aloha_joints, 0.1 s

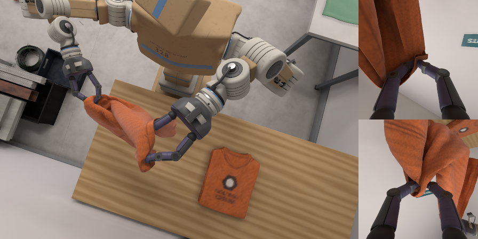R joints 127 60 -66 126 -67 2 47, 427 -194 538, 76 55 -34, -58 81 0, 2, tips 0 -4 146, 0 14 148. L joints 144 21 -71 65 -60 -7 29, 504 88 808, 87 -50 0, 50 87 0, 0, tips 0 3 146, 0 -10 148. Torso joints 510. Base. Camera 456 134 1216, -10 -3 -99, -32 95 0
[2.516, 0.360, -1.247, 1.135, -1.052, -0.121, 0.507, 0.00, 0.000, 0.003, 0.146, 0.000, -0.010, 0.148, 2.210, 1.055, -1.154, 2.205, -1.166, 0.042, 0.818, 0.02, 0.000, -0.004, 0.146, 0.000, 0.014, 0.148, 0.510, 0.000, 0.000, 0.000]

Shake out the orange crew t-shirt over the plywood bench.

[2.488, 0.363, -1.211, 1.149, -1.068, -0.148, 0.496, 0.00, 0.000, -0.026, 0.126, 0.000, 0.036, 0.113, 2.159, 1.052, -1.106, 2.215, -1.185, 0.027, 0.815, 0.00, 0.000, 0.026, 0.126, 0.000, -0.032, 0.116, 0.534, 0.000, 0.000, 0.000]
